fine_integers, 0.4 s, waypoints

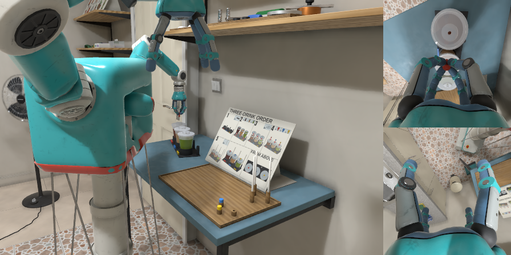R 301 -348 527, 0 0 -100, 54 84 0, 126, tips 0 -73 123, 72 0 123, 0 72 123, -72 0 123. L 137 778 199, 1 0 -100, 43 90 0, 10, tips 0 11 122, 12 0 122, 0 -13 122, -12 0 122. Base. Camera 374 -874 549, -10 96 -25, 99 10 0
30122,-34809,52707,8811,30111,-23,12610,0,-7256,12322,7238,0,12328,0,7239,12327,-7240,0,12327,13650,77779,19872,6856,30559,40,1020,0,1066,12218,1197,0,12166,0,-1294,12207,-1175,0,12168,0,0,0

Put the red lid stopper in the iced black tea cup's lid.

30117,-34816,52709,8814,30114,-34,12610,0,-7253,12323,7235,0,12329,0,7235,12329,-7235,0,12329,12879,81654,17520,6594,30638,173,0,0,155,11715,-7,0,11477,0,106,11410,38,0,11470,-3,9,1
